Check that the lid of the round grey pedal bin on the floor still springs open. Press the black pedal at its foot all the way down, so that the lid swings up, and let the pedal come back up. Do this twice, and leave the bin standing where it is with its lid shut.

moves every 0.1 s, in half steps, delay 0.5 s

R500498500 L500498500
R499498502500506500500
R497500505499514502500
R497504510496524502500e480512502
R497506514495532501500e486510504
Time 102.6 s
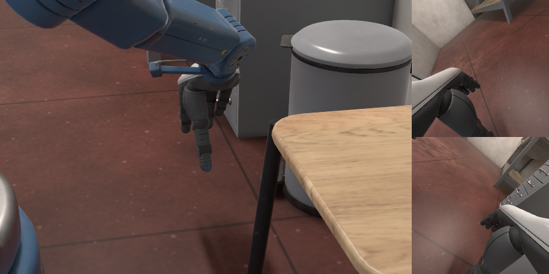C527 R497651547500600500481500598136t521485675i530648677m506649678r482650673l460647646e461538434 L354653574499600499519500402136t521515675i530352677m506351678r482350673l460353646e259563503

R495506518494536503500e483512506
R492506518494536503500e474520508
R490506522496536502500e464526514
R492508523495536501500e460532518
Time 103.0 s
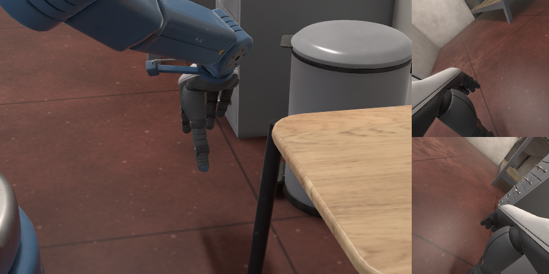C527 R496651547499600499487501599136t521485675i530648677m506649678r482650673l460647646e459539434 L354653574499600499519499402136t521515675i530352677m506351678r482350673l460353646e259563503

R492506526495536501500e456534525
R494508527495536501500e455536530
R493508528495536501500e455536534
R494510531495538501500e457536540
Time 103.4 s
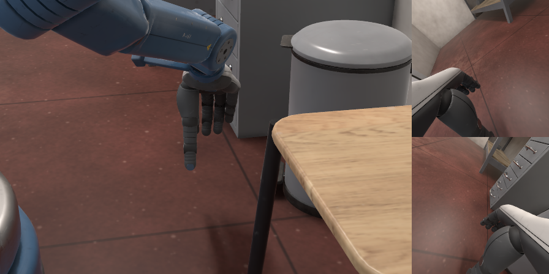C527 R495653551495600495513506599136t521484675i530648677m506649678r482650673l460647646e456542436 L354653574499600499519499402136t521515675i530352677m506351678r482350673l460353646e259563503

R494510531494538503500e460536542
R496510532494536503500e465534545
R496510532495536501500e470532548
R496510535493536500500e477528549
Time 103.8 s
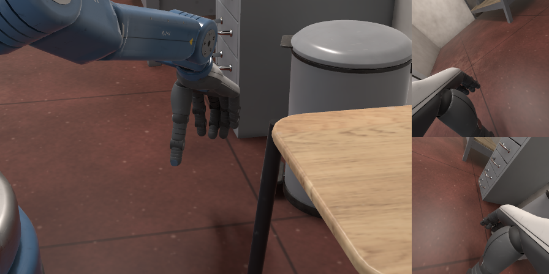C527 R494655556491599493539510592136t521484675i530648677m506649678r482650673l460647646e447549440 L354653574499600499519499402136t521515675i530352677m506351678r482350673l460353646e259563503

R498512536493536500500e485526554
R501512538494536503500e492524555
R501514538494536503500e498522556
R503512539495536501500e503520559
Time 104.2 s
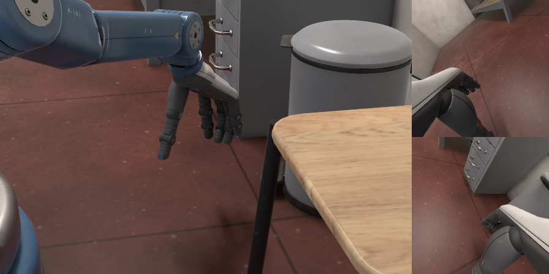C527 R493658563485599492561516577136t521484675i530648677m506649678r482650673l460647646e439556449 L354653574499600499519499402136t521515675i530352677m506351678r482350673l460353646e259564503

R504514537493536500500e507516560
R506514538494536503500e514514561
R508516534494532503500e523510557
R511514529495526501500e531504547
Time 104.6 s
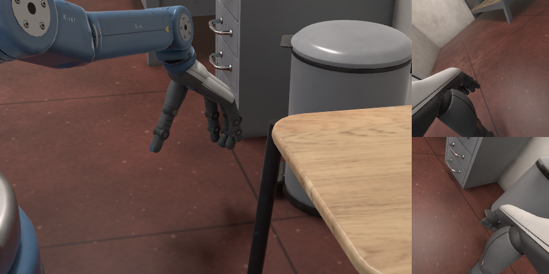C527 R492661570480598492579521558136t521484675i530648677m506649678r482650673l460647646e436561459 L354653574499600499519499402136t521515675i530352677m506351678r482350673l460353646e259564503

R515516522496518500500e541496533
R520520514e552490518
R519516504e544490507
Re523494500
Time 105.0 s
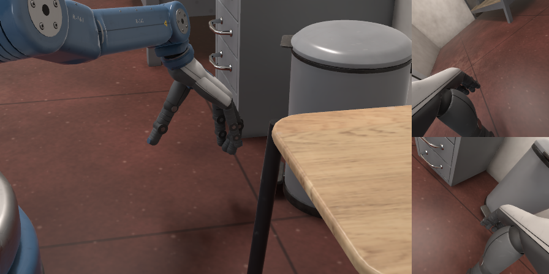C527 R493664578476597493591525534136t521484675i530648677m506649678r482650673l460647646e437565471 L354653574499600499519499402136t521515675i530352677m506351678r482350673l460353646e259563503

hold
hold
hold
hold
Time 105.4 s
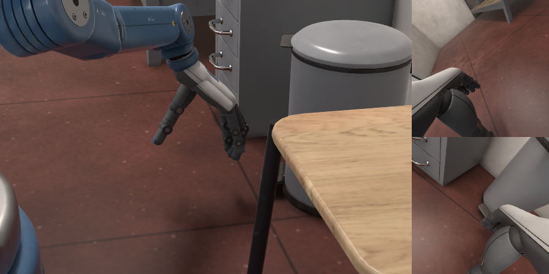C527 R497669582475597493594526523136t521484675i530648677m506649678r482650673l460647646e445564479 L354653574499600499519499402136t521515675i530352677m506351678r482350673l460353646e259563503

hold
hold
R498496499
hold
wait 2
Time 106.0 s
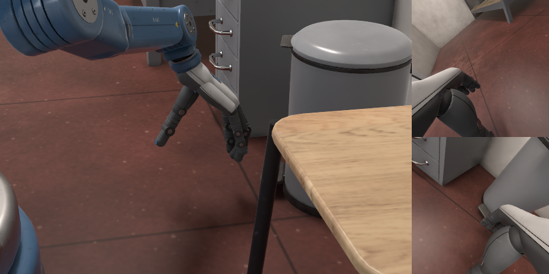C527 R497669582475597493594526523136t521484675i530648677m506649678r482650673l460647646e448564478 L354653574499600499519499402136t521515675i530352677m506351678r482350673l460353646e259564503

Rt510505502i500505498m500501500
Rt552538501i502521490m500513498r500506498l500501499
Rt582581481i505540476m500532493r498517494l496506496
Rt571616452i507548465m500549483r495541479l491514490
Rt514622433i506535472m501551472r494541476l485526478
Rt475587448i503517484m501534475r495534475l487524479
Rt473541475i502508492m501513488r498513489l492514486
Rt486511495i501505495m500499501
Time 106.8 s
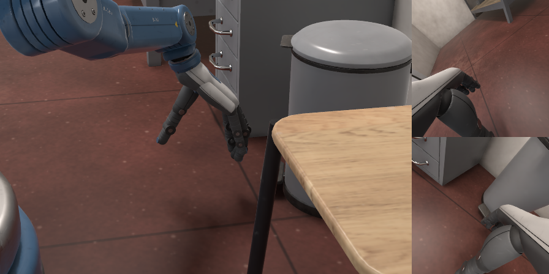C527 R497669582475597493594526523132t555504678i531658673m506657677r482653672l460646646e448564478 L354653574499600499519499402136t521515675i530352677m506351678r482350673l460353646e259564503

Rt498492511i503494505m500464524r501481515l499499500
Rt489484519i504480517m500385522r505414528l503464520
Rt477476522i504469522m501351465r509361485l516405509
Rt466476515i502470518m501389416r509379426l523388461
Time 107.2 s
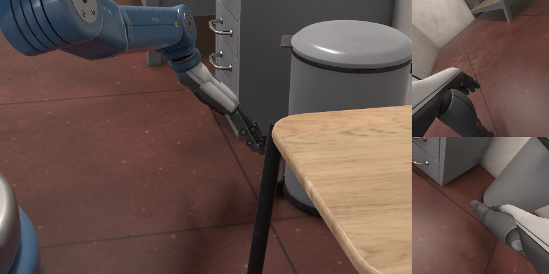C527 R497669582475597494594526523044t590640610i537695648m506714649r476700644l446669628e448564478 L354653574499600499519499402136t521515675i530352677m506351678r482350673l460353646e259564503

Rt474486507i500479511r505441416l516426430
Rt487496498i499488506l510478446
Rt498496500m500501492r500501488l504500481
Rt500496502r500501496l501502493
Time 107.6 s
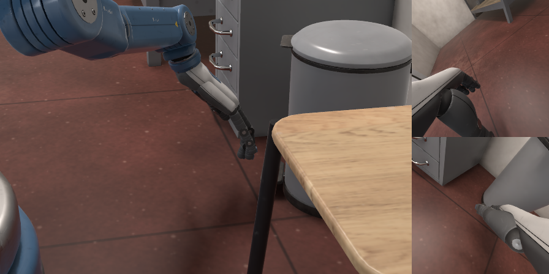C527 R497669582475597493594526523005t577632624i541685656m506633679r479645671l447648643e448564478 L354653574499600499519499402136t521515675i530352677m506351678r482350673l460353646e259564503

R513500501t500495502l501501497
R534506501t501498501l500501497
R555512501t499499499l500500499
R564516502
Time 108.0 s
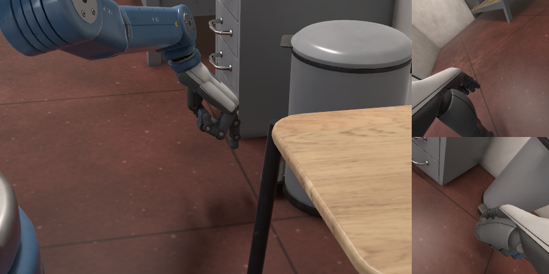C527 R497669582475597493594526523000t547616633i541658672m507557592r486553586l468552583e448564478 L354653574499600499519499402136t521515675i530352677m506351678r482350673l460353646e259564503

R568520502
R565528503
R555534501
R538538501
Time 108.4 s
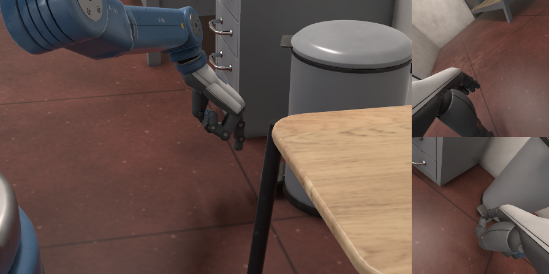C527 R501670582475597493594526523000t548611634i541656672m507557591r486554584l469553579e449563480 L354653574499600499519499402136t521515675i530352677m506351678r482350673l460353646e259564503

R519538499503500499500
R505534499502500501500
R498532499501502503500
R496536495
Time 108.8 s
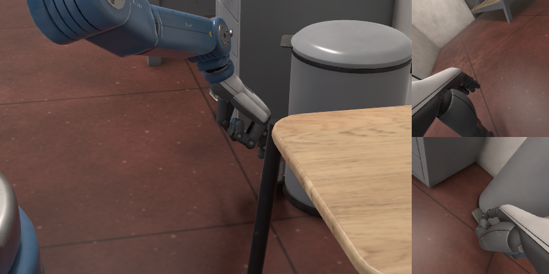C527 R515676582474596493593527523000t546611634i541656672m507557591r486554583l469553578e457562486 L354653574499600499519499402136t521515675i530352677m506351678r482350673l460353646e259564503

R492548493497500505500
R491552492i502504498
R491550492493500512500
R492542491493500517500i503505498
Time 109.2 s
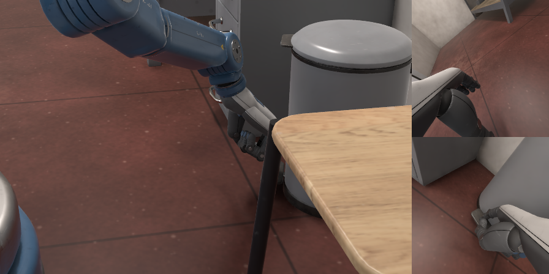C527 R519683583474596494593527524000t546611634i540655673m507557591r486554583l469553578e459561493 L354653574499600499519499402136t521515675i530352677m506351678r482350673l460353646e259564503

R493530492
Ri503504499
Ri503505499
Ri504505498
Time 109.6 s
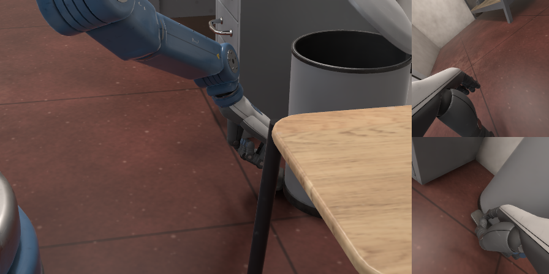C527 R519688583477597496594523524000t546611634i539653673m507557591r486554583l469553578e458562496 L354653574499600499519499402136t521515675i530352677m506351678r482350673l460353646e259564503

Ri504506498
Ri504507497
R492514493
R491502495493498512500
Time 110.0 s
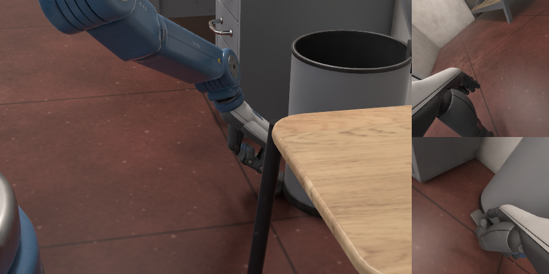C527 R520690583476597496594524524000t546611634i540653673m507557591r486554583l469553578e458562498 L354653574499600499519499402136t521515675i530352677m506351678r482350673l460353646e259564503

R493486496i503507498
R496466500
R501448503497500505500i500502500e519488479
R501442503500500500500
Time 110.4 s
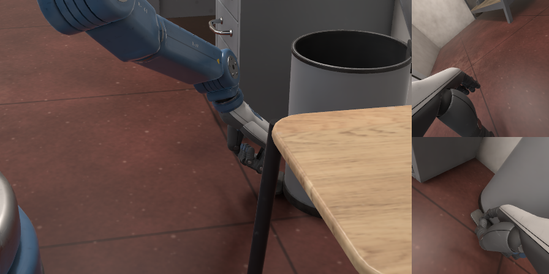C527 R520690583477597496594524523000t546611634i541654673m507557591r486554583l469553578e458562498 L354653574499600499519499402136t521515675i530352677m506351678r482350673l460353646e259564503

R501456503501500498500i499501500
R500478500i498496501
Ri498495502
Ri498495501
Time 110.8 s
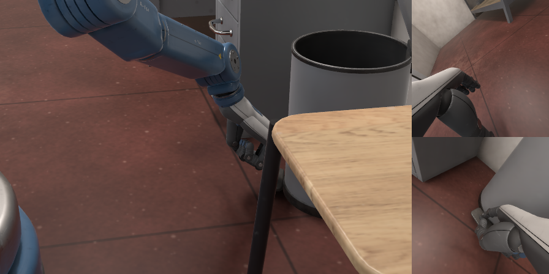C527 R519686582474596494593527523000t546611634i544661670m507557591r486554583l469553578e458562495 L354653574499600499519499402136t521515675i530352677m506351678r482350673l460353646e259564503

hold
hold
hold
hold
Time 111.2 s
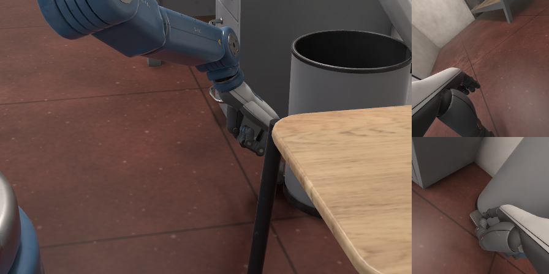C527 R519680583475597495594525523000t546611634i542659671m507557591r486554583l469553578e459561490 L354653574499600499519499402136t521515675i530352677m506351678r482350673l460353646e259563503

hold
hold
hold
hold
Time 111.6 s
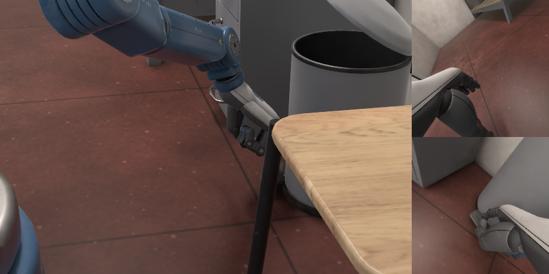C527 R519680583475597495594526523000t546611634i541656672m507557591r486554583l469553578e459561490 L354653574499600499519499402136t521515675i530352677m506351678r482350673l460353646e259563503

R498518499499500502500
R499538497497500505500
R498544499
R496540495i501500500
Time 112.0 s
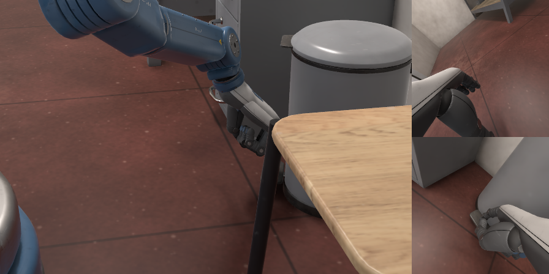C527 R519680583475597495594526523000t546611634i541656672m507557590r486554583l469553578e459561490 L354653574499600499519499402136t521515675i530352677m506351678r482350673l460353646e259563503

R492548493499500506500i502504499
R493550492i503505499
R492546491495500513500i504506499
R492538491494500515500i504507498
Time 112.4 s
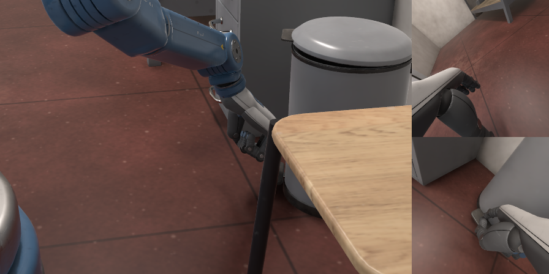C527 R519683583474596494593527523000t546611634i539653673m507557590r486554583l469553578e460561493 L354653574499600499519499402136t521515675i530352677m506351678r482350673l460353646e259563503

R495526493494500515500i504506498
Ri504508497
Ri505509497
Ri505510497
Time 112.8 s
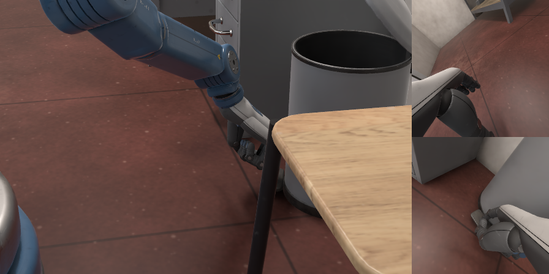C527 R519689583476597496594524524000t546611634i539652673m507557590r486554583l469553578e458562497 L354653574499600499519499402136t521515675i530352677m506351678r482350673l460353646e259563503

Ri505511496
R492520493
R494510494492498514500i505510496
R495496497493498512500i505511495
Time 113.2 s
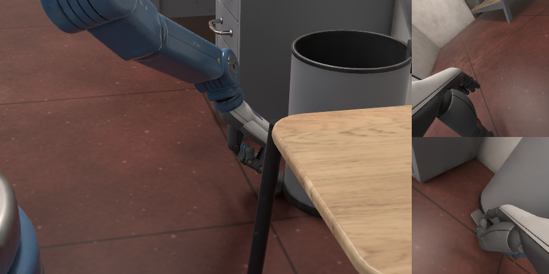C527 R520690583476597496594524523000t546610634i540652674m507557590r486554583l469553578e458562498 L354653574499600499519499402136t521515675i530352677m506351678r482350673l460353646e259563503

R498478499i503509496
R502460501i501504498
R502448501498500503500i499502499
R497448501501500498500
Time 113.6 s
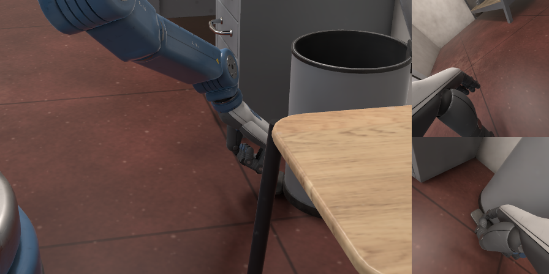C527 R519690583477597496594524523000t546610634i541654673m507557590r486554583l469553578e458562497 L354653574499600499519499402136t521515675i530352677m506351678r482350673l460353646e259563503

R487442499i497496502
R471432498i497493503
R448420498i498492503
R426418497i499495502e474500444
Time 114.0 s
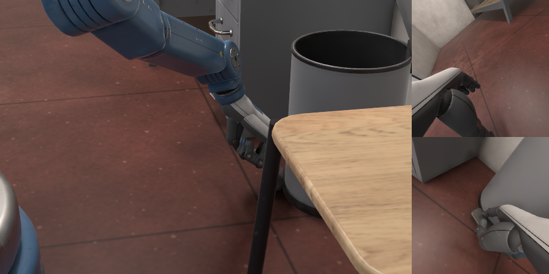C527 R519686582474596494593527523000t546610634i545664669m507557590r486554583l469553578e459562495 L354653574499600499519499402136t521515675i530352677m506351678r482350673l460353646e259564503

R415418495e471502446
R413426494e468502454
R421436497e469502466
R433448496e493496473
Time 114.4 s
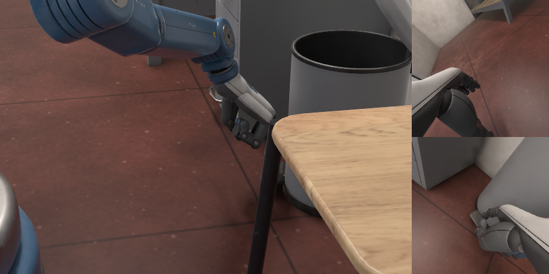C527 R515673582475597495594525523000t546610634i542659671m507557590r486554583l469553578e458561486 L354653574499600499519499402136t521515675i530352677m506351678r482350673l460353646e259563503

R451462497e515490478
R468476496e522490485
R483488497e516492496
R494494499499500502500
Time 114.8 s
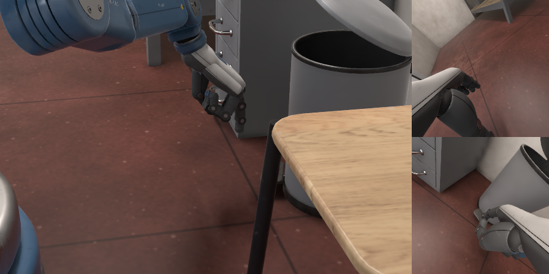C527 R498657582476597495594525523000t546610634i541656672m507557590r486554583l469553578e451562475 L354653574499600499519499402136t521515675i530352677m506351678r482350673l460353646e259564503

R500496500
hold
hold
hold
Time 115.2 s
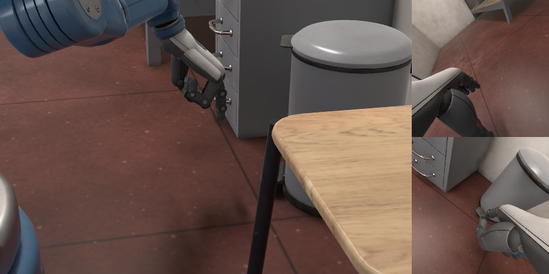C527 R489651581475597495594525523000t546610634i541656672m507557590r486554583l469553578e450561470 L354653574499600499519499402136t521515675i530352677m506351678r482350673l460353646e259564503

hold
hold
hold
hold
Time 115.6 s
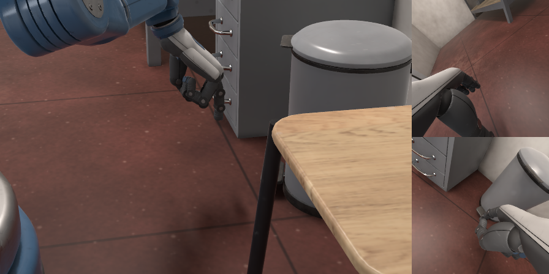C527 R489651581475597494594526523000t546610634i541656672m507557590r486554583l469553578e451560469 L354653574499600499519499402136t521515675i530352677m506351678r482350673l460353646e259563503

hold
hold
hold
hold
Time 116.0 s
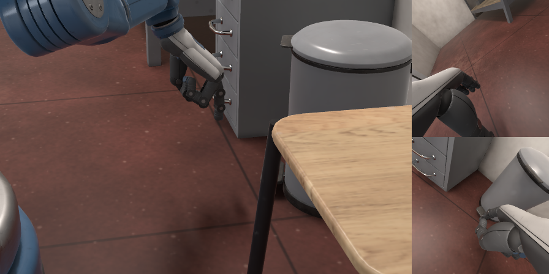C527 R489651581475597494594526523000t546610634i541656672m507557590r486554583l469553578e451560469 L354653574499600499519499402136t521515675i530352677m506351678r482350673l460353646e259563503

hold
hold
hold
hold
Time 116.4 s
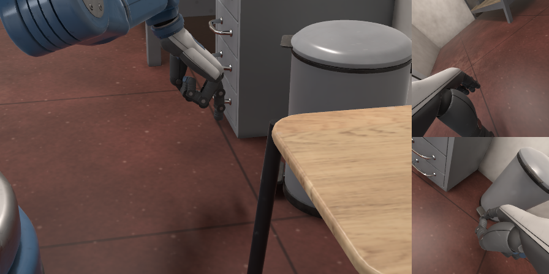C527 R489651581475597494594526523000t546610634i541656672m507557590r486554583l469553578e451560469 L354653574499600499519499402136t521515675i530352677m506351678r482350673l460353646e259563503

done
